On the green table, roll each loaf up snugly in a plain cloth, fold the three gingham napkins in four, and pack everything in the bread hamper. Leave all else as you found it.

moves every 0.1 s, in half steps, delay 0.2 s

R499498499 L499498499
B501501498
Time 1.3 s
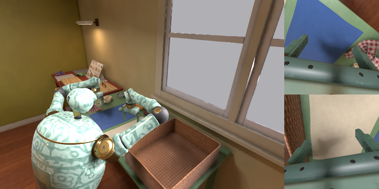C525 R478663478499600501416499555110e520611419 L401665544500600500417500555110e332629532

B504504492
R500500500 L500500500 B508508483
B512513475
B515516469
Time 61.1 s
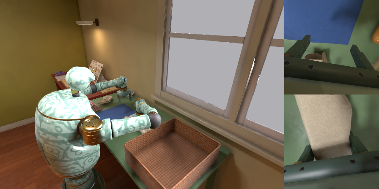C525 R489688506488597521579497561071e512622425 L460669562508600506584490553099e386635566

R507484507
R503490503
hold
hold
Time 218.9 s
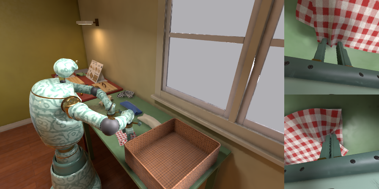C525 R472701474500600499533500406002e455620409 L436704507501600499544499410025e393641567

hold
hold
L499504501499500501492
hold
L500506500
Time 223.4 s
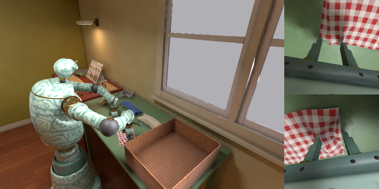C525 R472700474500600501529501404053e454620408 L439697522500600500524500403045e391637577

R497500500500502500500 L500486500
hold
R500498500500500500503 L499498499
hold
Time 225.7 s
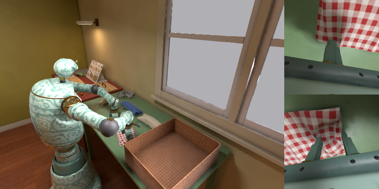C525 R471702474500600501528501404047e454621408 L440700521500600500525500403000e391640575

R500506500500500500497
hold
hold
R499504499
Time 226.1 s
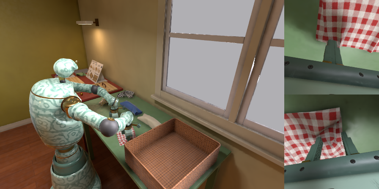C525 R471703474500600501528501404044e455621408 L440700521500600500525500403000e391640575

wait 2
R499504501500500500492
R497506503
R497506503500500500494
R497506506
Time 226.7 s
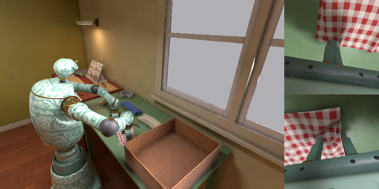C525 R471703474500600501528501404036e455621408 L440700521500600500525500403000e391640575

R497506506499500501493
R496506507
R497506506500500500494
R497506506
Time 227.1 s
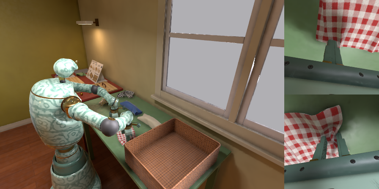C525 R471703475500600501528501404024e456621409 L440700521500600500525500403000e391640575

R496506504500500500493
R496504507
R497506506499500501497
R497506506
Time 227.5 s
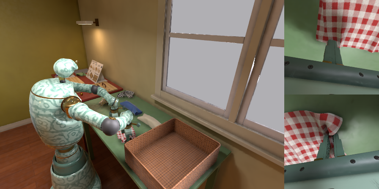C525 R470703477500600502528501404011e456621410 L440700521500600500525500403000e391640575

R497506506
R496506507
hold
R497504503
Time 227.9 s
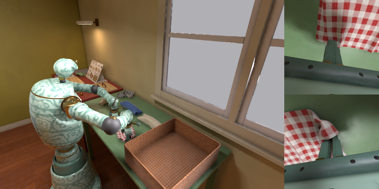C525 R470703478500600501528501404007e457621412 L440700521500600500525500403000e391640575

hold
R497504500500500500495
hold
R499504499
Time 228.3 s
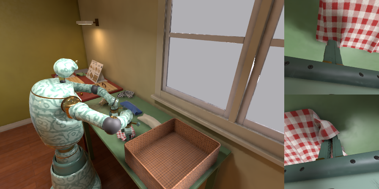C525 R470703479500600501528501404007e458621412 L440700521500600500525500403000e391640575

hold
hold
hold
L501504501
L501510501
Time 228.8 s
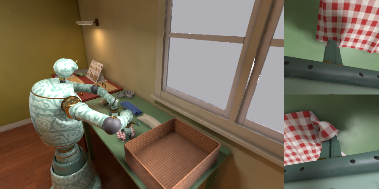C525 R470703479500600501528501404002e458621412 L440700521500600500525500403000e391640575

L501514501
L503512500
hold
hold
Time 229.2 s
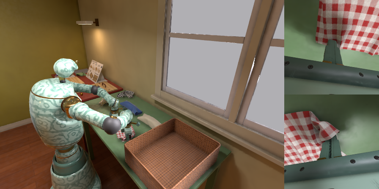C525 R470703479500600501528501404002e458621412 L440703521500600500525500403000e391641574

hold
L500502500
L500506500
L497508503
L498504509
L498504514
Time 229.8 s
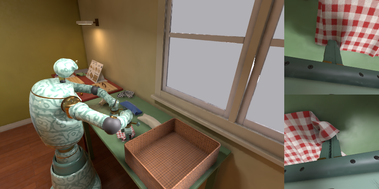C525 R470703479500600501528501404002e458621412 L440704521500600500525500403000e391642574

L498502517
L495502517
L496502516
L498502517
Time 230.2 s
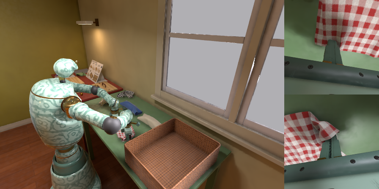C525 R470703479500600501528501404002e458621412 L440704523500600500524500403000e390642576

L498500517
L498500514
hold
hold
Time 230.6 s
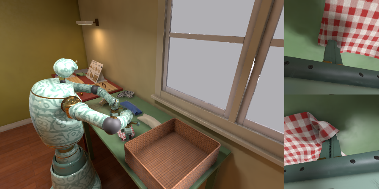C525 R470703479500600501528501404002e458621412 L439704526500600500524500403000e389642579

hold
hold
R499502499 L497478506501494499500
R499500499 L493454513501490499510
R499492501497500500500 L487436526500482500508
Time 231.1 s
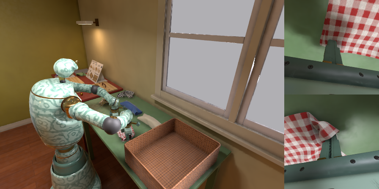C525 R470703479500600501528501404002e458621412 L439703527500600500525500403000e389642580

R497484503494500500500 L481428542500474500504
R499478507493500499500 L473432556500470500500
R496476510491500498500 L465442565501470501505
R495474512491500498500 L462450571501472501500
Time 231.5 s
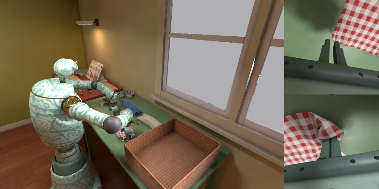C525 R469701479500600498528499404002e458621413 L436690534501600500540500408011e388633587

R496472513494500497500 L462454574499472501506
R496474513494500497500 L462460577499472501500
R495474514493500499500 L461464578499472501504
R495476514491500498500 L461466581501472501500
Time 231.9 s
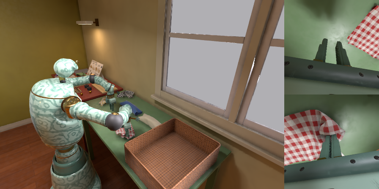C525 R469696482502600493528493404002e460618417 L428679550501600500558500419022e380623601

R495476514491500498500 L462468582501472501504
R495478514491500498500 L462470582499472501500
R495480517491500498500 L462472582499474501505
R494480519493500499500 L465474585501474501500
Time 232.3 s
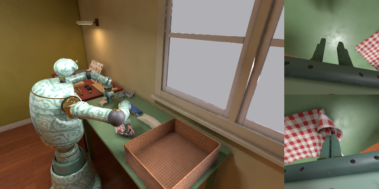C525 R468691485504599487528487405002e463616422 L420672567500600500574500433030e367616614

R494480519493500499500 L467476584501474501504
R494480519491500498500 L467480584501474501500
R494482519491500498500 L467482586500474500504
R495482520493500499500 L468486588500474500500
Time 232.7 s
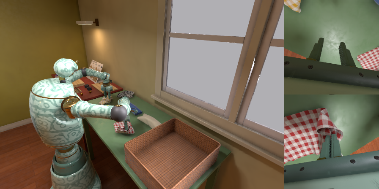C525 R467686489505598482527481406002e465613428 L413667586500600500586500448039e352612622

R495482520494500497500 L468488585500474500500
R494486516494500497500 L476492568501480501500
R495492512 L484496545501488501500
L491498522501494501500
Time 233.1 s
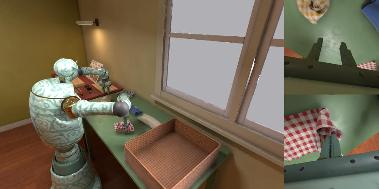C525 R465683493506597477527476407002e467610436 L407664604500600500594500466043e339611627

hold
hold
R499498499
L500500500
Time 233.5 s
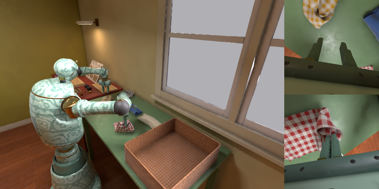C525 R465682494506597476527475407002e468609438 L405664609500600500595501470043e335611628

hold
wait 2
R491500510494500497500
R484500523490500496500
R479500535486500495500
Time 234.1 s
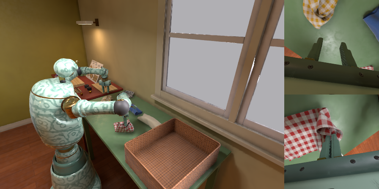C525 R465682494507597475527474407002e468609438 L405664609499600501595501470043e335611628

R476500541483502495500e504486590
R478504545481502494500
R481510548481500494500
R485516546483500495500
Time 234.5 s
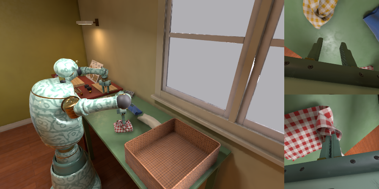C525 R460682502510593464525463411002e469607453 L405664609499600501595501470043e335611628

R488520543483500495500
R489524542484500494500
R489528542484500494500
R489530542486500495500
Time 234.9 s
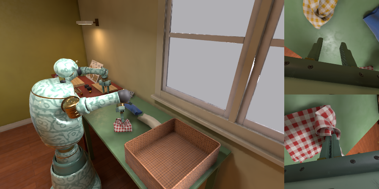C525 R457686512513586451523450417002e467608473 L405664609499600501595501470043e335611628

R489532539487498496500
R490536534487498496500
R491538530490500496500
R492532523493500496500
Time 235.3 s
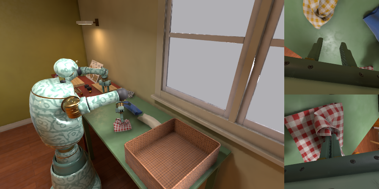C525 R455693521516580442522440423002e462614490 L405664609499600501595501470043e335611628

R495522514
R497510506
R499502501500500500500
hold
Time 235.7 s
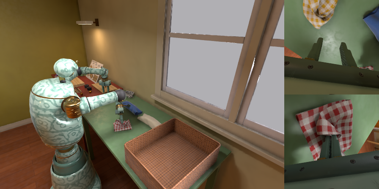C525 R453700526517577438520436426002e456620499 L405664609499600501595501470043e335611628

hold
R502494491500500500512
R505488483500500500540
R503482481
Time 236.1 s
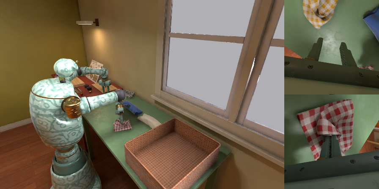C525 R453700526517576438520436426008e456620500 L405664609499600501595501470043e335611628

R502480489
R498484509501500501500
R491490527503500500500
R489494536503500500500
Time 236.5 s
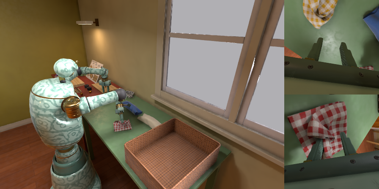C525 R454696523517577438521436426042e458617497 L405664609499600501595501470043e335611628

R490496537
R490494537504500501500
R489492536507500501500
R489484533511500502500
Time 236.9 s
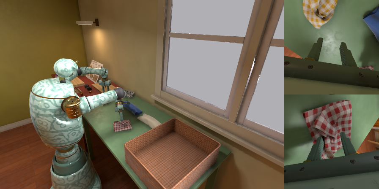C525 R452695531517578439521437425042e455617501 L405664609499600501595501470043e335611628

R491478530517500505500
R494472524519500506500
R494470519517500505500
R494468519516500504500
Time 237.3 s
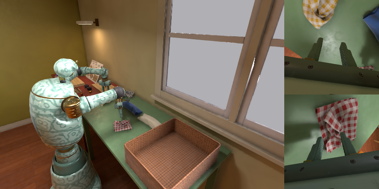C525 R450691538514584447522446419042e454616503 L405664609499600501595501470043e335611628

R494468516513500504500
R496472510510500504500
R497482506507500501500
R500490503
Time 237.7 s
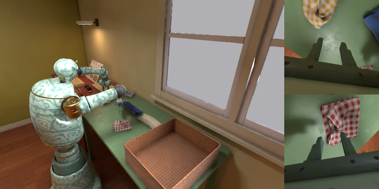C525 R449685542512589457524455414042e456612499 L405664609499600501595501470043e335611628

R500496500
hold
hold
R498500496502492504500
R500500492503484506497
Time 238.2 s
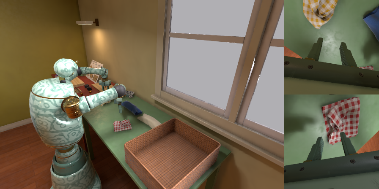C525 R449683542512590459524457413042e457610498 L405664609499600501595501470043e335611628

R501500490505476507500
R502500489505470510500
R501502487506468511500
R501502487506468511500
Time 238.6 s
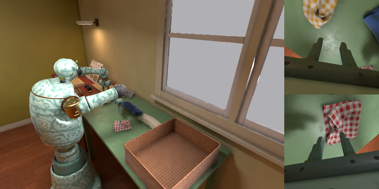C525 R449683541513592462535460415039e458610495 L405664609499600501595501470043e335611628

R501502487506466511500
R501504487506466511497
R499504486505468510500
R500504489505468510500
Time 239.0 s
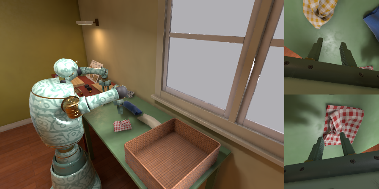C525 R450684539514594470558468425039e461609489 L405664609499600501595501470043e335611628

R500504489506468511500
R501504487506470511500
R501504487506470511500
R500504489506468508496
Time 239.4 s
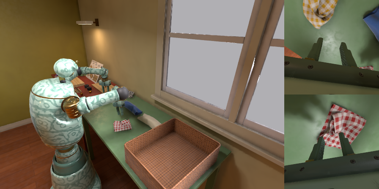C525 R450685536513597478577476441036e464609483 L405664609499600501595501470043e335611628

R500504489506466508500
R501504487505466507500
R501506487505468507500
R501506487503468506500
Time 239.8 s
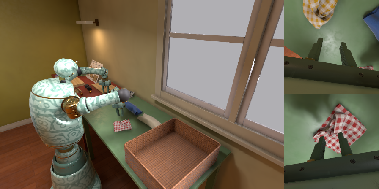C525 R450686534511598485590484461032e466609477 L405664609499600501595501470043e335611628

R501504487502466504500
R501504487503466506497
R501506487503466506500
R501506487504466504500
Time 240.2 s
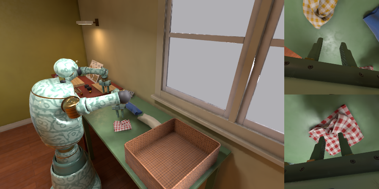C525 R451687531510599490598488484032e467609472 L405664609499600501595501470043e335611628

R500506489504466504500
R500508489503468503500
R500510489502466504500
R500512492503466506496
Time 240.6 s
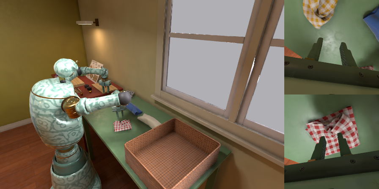C525 R451689529509600496599492510029e469609467 L405664609499600501595501470043e335611628

R501514493503466506500
R500518494504468504500
R500532497503478503500
R499544499501488501500
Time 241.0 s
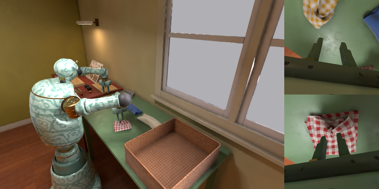C525 R451691527506600500594494535025e469610463 L405664609499600501595501470043e335611628

R499542499
R499530499500498500500
R499514499
hold
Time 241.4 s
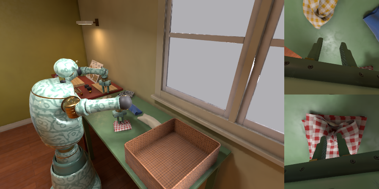C525 R451700526505600502589495545025e470615463 L405664609499600501595501470043e335611628

hold
hold
R500502500
R500506500
R500508500
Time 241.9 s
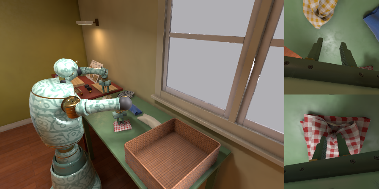C525 R451702526505600502589495546025e470616463 L405664609499600501595501470043e335611628

R500506500
R499504499
hold
hold
